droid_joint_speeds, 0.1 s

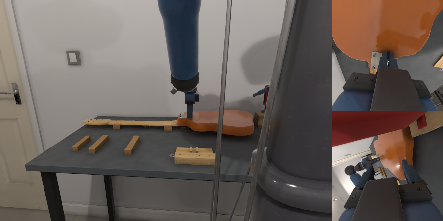R joints 17 19 75 60 -89 5, 596 -173 154, 30 81 -50, -18 -47 -87, 81. L joints -5 30 65 0 -95 -86, 608 172 83, 0 0 -100, -100 1 0, 8. Torso joints 800. Base. Camera -389 195 391, 96 10 -27, 10 -100 -2

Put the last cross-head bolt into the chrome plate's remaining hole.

[0.00, 0.00, 0.00, 0.00, 0.00, 0.00, 0.14, 0.00, 0.00, 0.00, 0.00, 0.00, 0.00, 0.78, 0.000, 0.000, 0.000, 0.00]
